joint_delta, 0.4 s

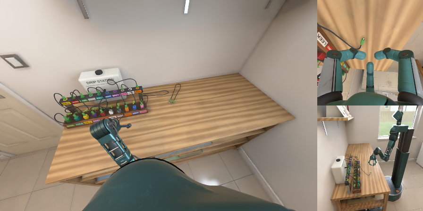R joints -30 16 128 -21 -109 -128, 429 197 103, 8 34 -94, -88 47 10, 24, tips 0 -20 136, 17 10 136, -18 10 136. Torso joints 638. Base. Camera 105 -19 709, 62 -15 -77, -24 -97 0

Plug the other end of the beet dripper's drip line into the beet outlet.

R540425534548519820501t500500500i500500500m500500500 B500500500
